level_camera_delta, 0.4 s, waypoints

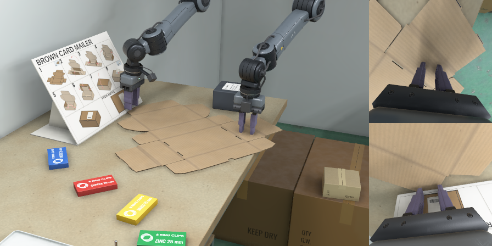R -189 687 1729, -9 100 4, -41 0 -91, 36. L 219 703 1549, -1 100 0, 92 1 -38, 27. Base. Camera 1517, 0 40 92, 100 -1 0

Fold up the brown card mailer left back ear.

R482509516502500505500 L512514502500499498503 B500500500
